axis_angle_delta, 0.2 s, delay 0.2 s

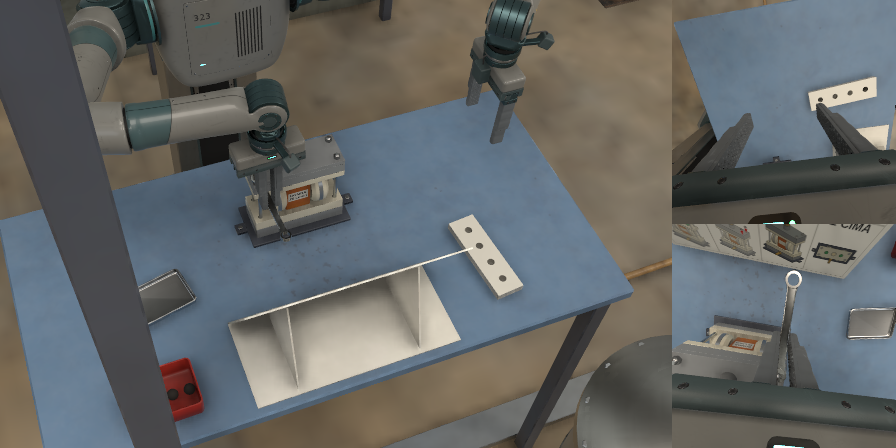R 545 -64 1079, 0 0 -100, 1 -100 0, 13. L 538 399 1119, 0 0 -100, 100 -3 0, 98. Base. Camera 1532 -394 2420, -53 26 -81, 39 92 3

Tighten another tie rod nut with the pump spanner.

right position: -0.6 -2.4 0.1; rotation: -0.02 0.00 -1.00 21.1; gripper: 0.0
left position: 0.0 0.0 0.0
base: 0.0 0.0 0.0
